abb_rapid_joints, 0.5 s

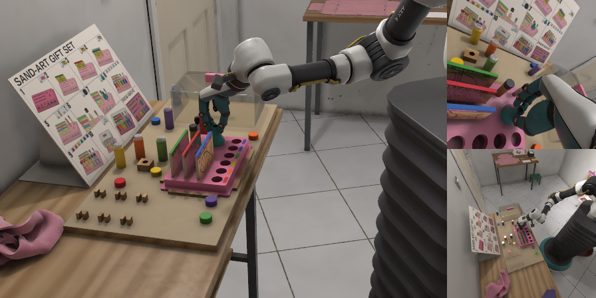R joints -11 40 109 2 -79 69, 377 -483 930, 2 -3 -100, 58 -82 4, 11, tips 15 32 124, 24 58 126, 6 58 125, -10 43 56, -22 42 51. Torso joints 452. Base. Camera 646 716 1541, -20 -85 -48, -96 26 -5
MoveAbsJ [-10.8,39.6,109.0,2.3,-78.9,68.9], vmax, fine, tool0;
g_MoveTo 10.9;
Set_thumb [14.9,32.0,124.1];
Set_index [24.1,57.6,125.5];
Set_middle [5.8,58.3,125.4];
Set_ring [-10.0,43.0,55.9];
Set_little [-21.7,41.6,51.3];
Set_torso [452.5];
Set_base [0.0,0.0,0.0];

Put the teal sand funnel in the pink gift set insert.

MoveAbsJ [-10.9,40.5,109.9,3.1,-79.7,69.3], vmax, fine, tool0;
g_MoveTo 18.5;
Set_thumb [14.6,27.5,124.3];
Set_index [24.5,62.0,125.4];
Set_middle [5.8,62.9,125.3];
Set_ring [-10.1,43.3,55.7];
Set_little [-21.1,40.8,52.0];
Set_base [0.0,-0.2,0.0];
